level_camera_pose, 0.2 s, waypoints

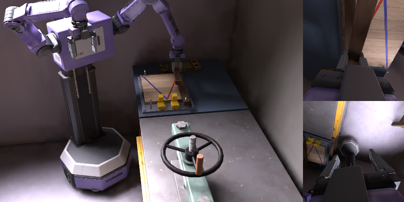R -312 649 1327, 0 100 0, -80 0 -60, 94. L 150 1046 1865, 1 100 0, -100 1 1, 33. Base. Camera 1197, -1 57 82, 100 1 0
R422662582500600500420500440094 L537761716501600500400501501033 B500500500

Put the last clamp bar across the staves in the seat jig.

L518762705501600500400501497023
